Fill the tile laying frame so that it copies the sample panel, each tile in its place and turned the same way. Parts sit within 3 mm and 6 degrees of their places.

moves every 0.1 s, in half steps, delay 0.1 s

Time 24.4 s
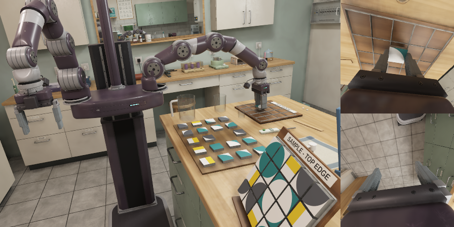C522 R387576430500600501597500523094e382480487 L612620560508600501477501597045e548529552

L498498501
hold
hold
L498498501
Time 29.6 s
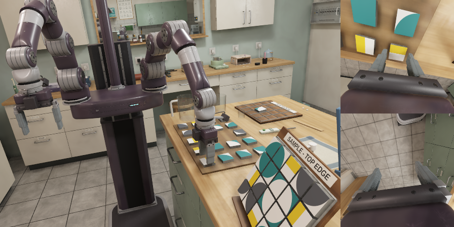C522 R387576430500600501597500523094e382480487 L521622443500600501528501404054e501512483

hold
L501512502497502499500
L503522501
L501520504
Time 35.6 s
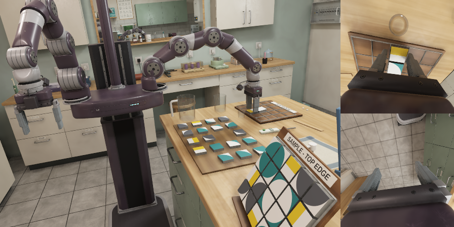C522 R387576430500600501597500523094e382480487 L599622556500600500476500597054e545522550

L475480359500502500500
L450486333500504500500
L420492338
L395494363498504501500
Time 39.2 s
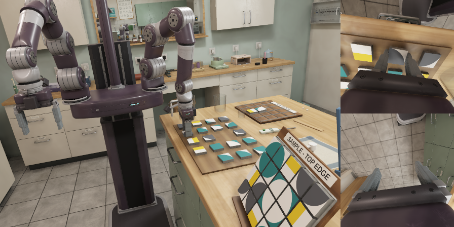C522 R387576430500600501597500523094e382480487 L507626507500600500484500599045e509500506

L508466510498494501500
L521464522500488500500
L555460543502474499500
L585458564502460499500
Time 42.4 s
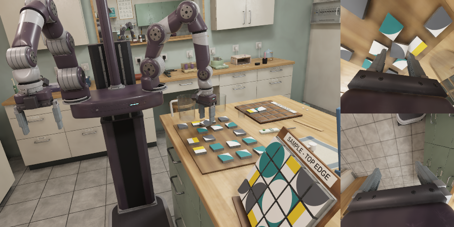C522 R387576430500600501597500523094e382480487 L533619526501600501441500581058e518493530

L494512500498502501500
L496512501
L498514501
L498510501
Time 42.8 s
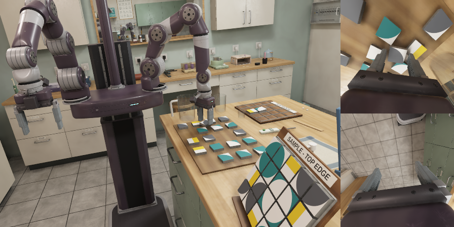C522 R387576430500600501597500523094e382480487 L532622526500600500442500582058e521496529

Re500498500 L498504501500500500480e494508502
hold
hold
hold
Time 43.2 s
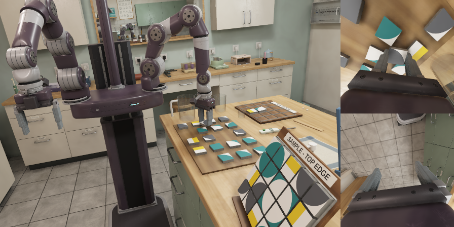C522 R387576430500600501597500523094e382480487 L532623525500600500442500582045e521498529

hold
L498492501500500500504
Re500502500 L501486502e501488502
Re500504500 L511478511499498498500e505480509
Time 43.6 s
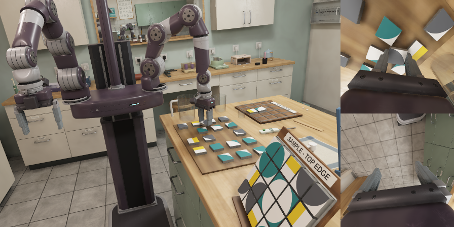C522 R387576430500600501597500523094e382480487 L532623525500600500442500582045e520497529

L527472524501494497500
L559464546502484499500
L587458565502476499500
L609458576502468499500
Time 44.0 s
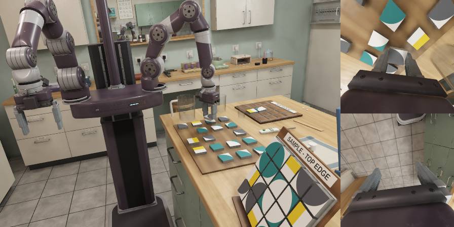C522 R387576430500600501597500523094e382481487 L540616532501600500436500577045e520493533

L619460580502460499500
L624466581500452500500
L624474581500444500500
L620488588500434500500
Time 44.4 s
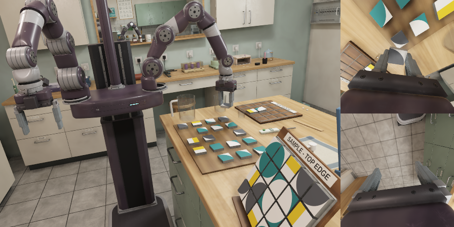C522 R387576430500600501597500523094e382481487 L565609548500600500416500555045e525494544

L614504595502426499500
L593526601501424497500
L572540603501428497500
L548544591503442497500
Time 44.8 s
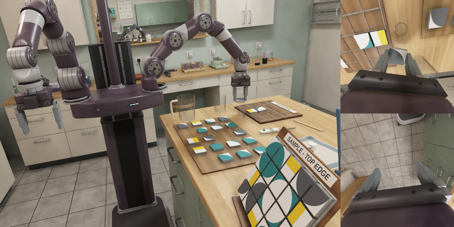C522 R388576430500600501597500523094e382481487 L587611567499600499400499506045e536506555

L531542574503458497500
L517532549501472497500
L507522529502484499500
L503510514
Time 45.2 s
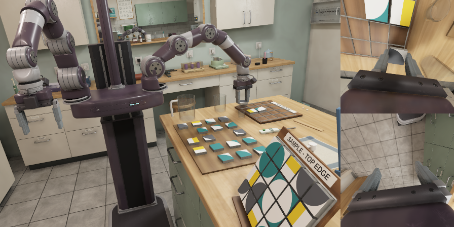C522 R387575430500600501597500523094e382481487 L593619580500600499402499479045e541519564

hold
L500498500
hold
L498500501
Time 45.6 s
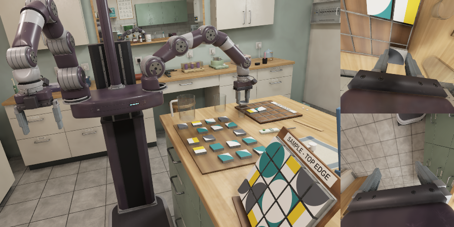C522 R387576430500600501597500523094e382481487 L593620582500600500403500477045e542520565

hold
hold
hold
hold
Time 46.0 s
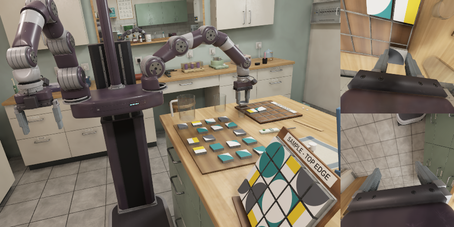C522 R387576430500600501597500523094e382481487 L593621582500600500403500477045e542521565

L497496499
hold
L497496499
hold
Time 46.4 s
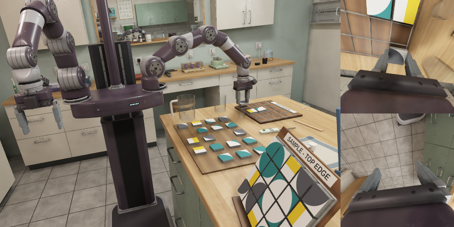C522 R387576430500600501597500523094e382481487 L593621582500600500403500477045e542521565

hold
hold
L497510499499498498500
L499522498
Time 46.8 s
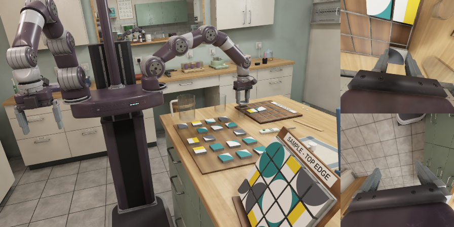C522 R387576430500600501597500523094e382481487 L593621582500600500403500477045e542520565

L499522498
L500512500500500500510
L498502501500500500509
hold
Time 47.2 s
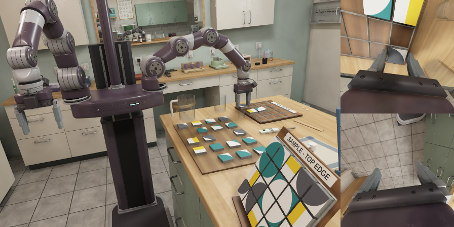C522 R387575430500600501597500523094e382481487 L594625582500600500403500476055e543523565

hold
hold
L497490499
L499482498500502500500
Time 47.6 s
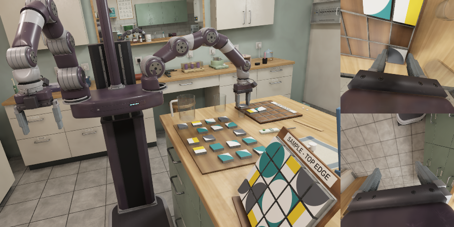C522 R387576430500600501597500523094e382481487 L593625582500600500403500476054e543523565

L502478495500512500500
L509478490500524500500
L516482481502544499500
L523488472502562499500
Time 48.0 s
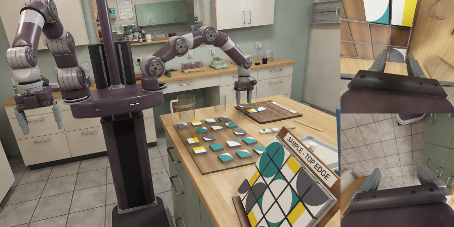C522 R387576430500600501597500523094e382481487 L595620580500600500401500488054e542521564

L529492463502572499500
L530494462502578499500
L530496462504580499500
L529498463503580497500
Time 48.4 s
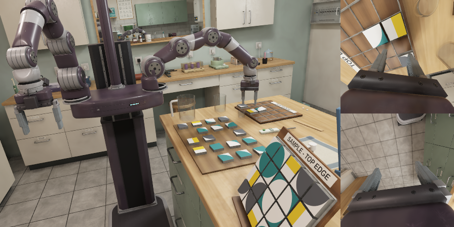C522 R387576430500600501597500523094e382481487 L601619573501600502409500540054e544523560

L530496462501580497500
L530498462501580497500
L529500465501574497500
L524500469501566497500
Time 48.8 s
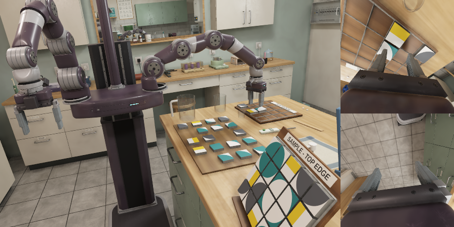C522 R387576430500600501597500523094e382481487 L608619565503600502446500584054e547526555

L519500478499548498500
L511500485499532498500
L504500494499516498500
hold
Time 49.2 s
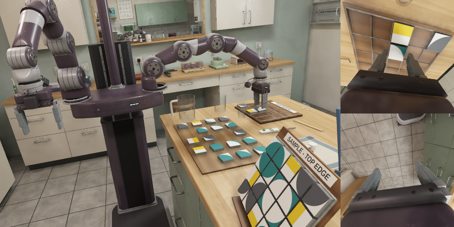C522 R387576430500600501597500523094e382481487 L612620560505600501475500597054e548530552

hold
hold
L498500501500506500460
L500502500500510500460
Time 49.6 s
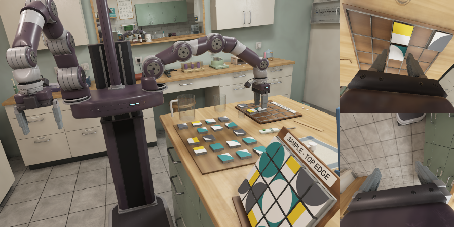C522 R387576430500600501597500523094e382481487 L612620560505600501476500597054e548530552

L500506500500508500473
L500508500
L500506500
L498504501
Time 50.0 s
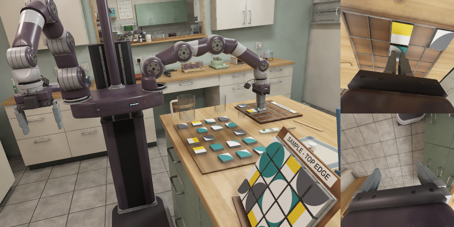C522 R387576430500600501597500523094e382481487 L612622560505600501481500598013e549532552

L498504501
L496506501
L496502500
L491500499
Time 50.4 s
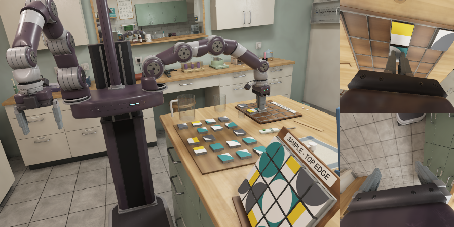C522 R387576430500600501597500523094e382481487 L612623560505600501481500598013e549533552

L489500500
L491498499
L494490500
L497484499500500500540
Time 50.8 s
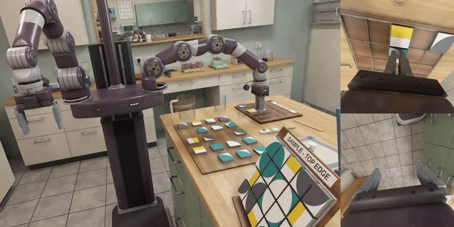C522 R387576430500600501597500523094e382481487 L611623560505600501481500598013e549531552

L503482501500500500540
L505486502500500500521
L503490503
L498492501
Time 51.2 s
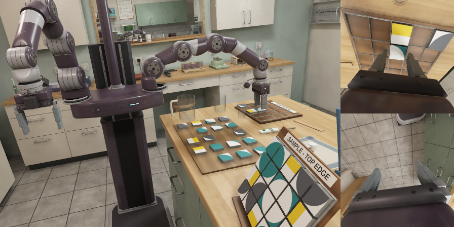C522 R387576430500600501597500523094e382481487 L612620560505600501481500598054e548530552

L498494501
hold
hold
hold
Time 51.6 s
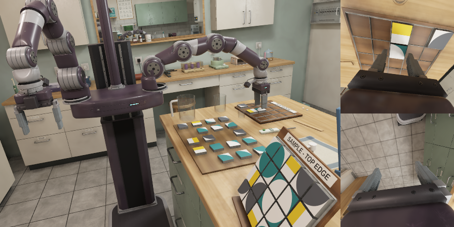C522 R387576430500600501597500523094e382481487 L612620560505600501481500598054e548530552

L494496479499494498500
L486496454500488496500
L463494416502472493500
L437492387505458492500
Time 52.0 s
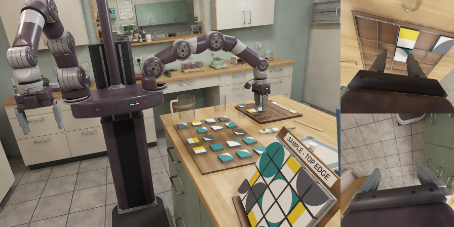C522 R387575430500600501597500523094e382481487 L610620554507600501474500597054e548527549

L406488380506444489500
L383488393508434486500
L364490422510430487500
L354492450511428489500e437444439
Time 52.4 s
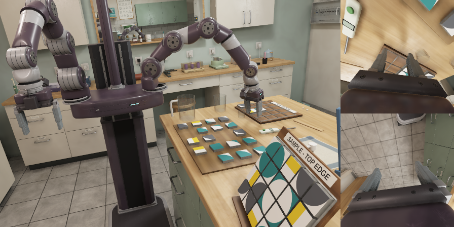C522 R387576430500600501597500523094e382481487 L594619533513599509442500581054e539511533

L346494479512428491500e436452452
L339494500514428492500e438460462
Re500500500 L333496518516428496500e435474472
L332500531516430498500e441482480
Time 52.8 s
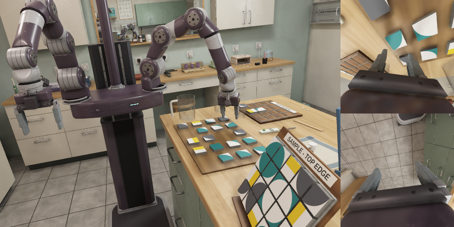C522 R387576430500600501597500523094e382481487 L558617526511596526407501537054e525501523

L339508539517434500500
L354512540515442501500
Re500498500 L390512532511456502500e469510497
Re500496500 L427514522508470503500e477514502
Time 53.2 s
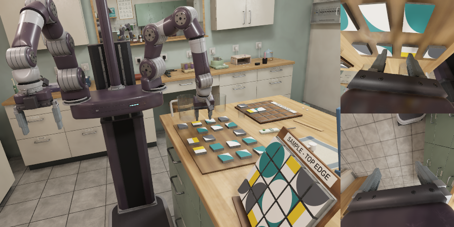C522 R387576430500600501597500523094e382481488 L527619533499592538400501493054e514499519

Re499496498 L462510513503484503500e488512502
Re499496498 L487504505e495506504
hold
hold
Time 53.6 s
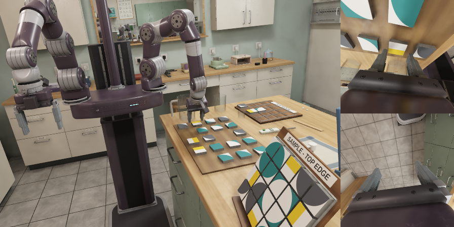C522 R387576430500600501597500523094e382480487 L520621535494591540401500483054e510501519

hold
hold
hold
L499500503
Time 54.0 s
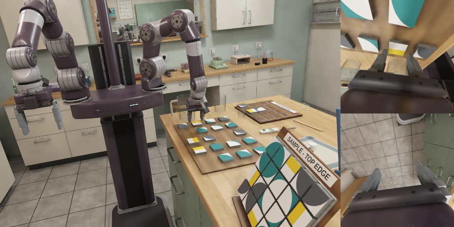C522 R387576430500600501597500523094e382480487 L520621535493591540401500483054e510501520

hold
hold
hold
L501514502
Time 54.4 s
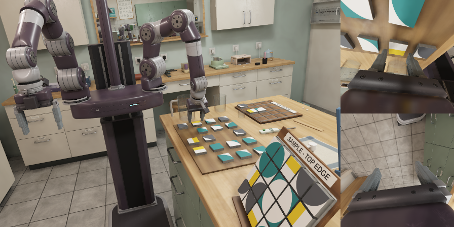C522 R387576430500600501597500523094e382480487 L520621535493591540401500483054e510502520

Re500498500 L503526501e504528500
Re500496500 L501522502e497524503
L501508502500500500484e495510504
Le497500503
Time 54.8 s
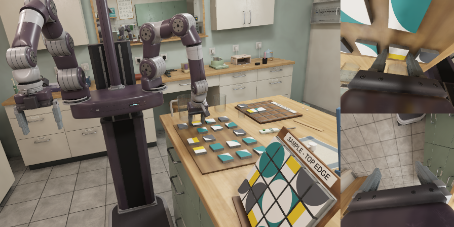C522 R387576430500600501597500523094e382480487 L521625535493591540401500483054e511506520

hold
hold
L498498501
L498486501
